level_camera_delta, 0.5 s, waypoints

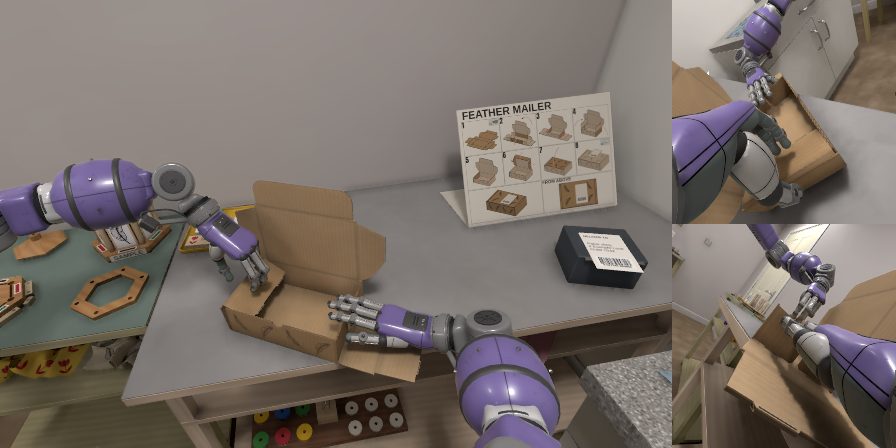R 20 577 415, -55 80 24, -75 -60 28, 29, tips 56 104 74, 27 143 97, 4 153 102, -17 145 97. L -222 472 504, -2 100 1, -93 -2 37, 47, tips 15 -16 124, 24 -78 125, 6 -78 125, -10 -40 66. Base. Camera 558, -4 57 82, 100 7 0

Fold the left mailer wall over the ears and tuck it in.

R501511499496500497497t500500500i504493507m500501499r493492508 L514538493500500499501t500500501i500501500m500499500r500500500 B500500500
